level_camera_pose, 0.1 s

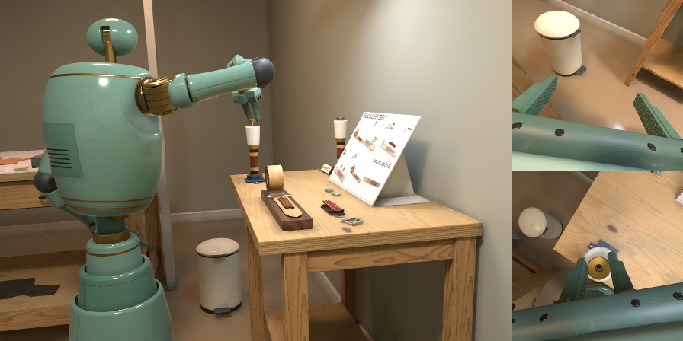R -14 80 1693, 22 93 30, 80 0 -60, 30. L -534 601 1772, 65 54 53, 57 12 -81, 110. Base. Camera 1201, -1 17 98, 100 4 0
R496520673522593530580500440030 L366650693565554553557512419110 B500500500

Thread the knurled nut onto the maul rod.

R496520673522593530580500440020
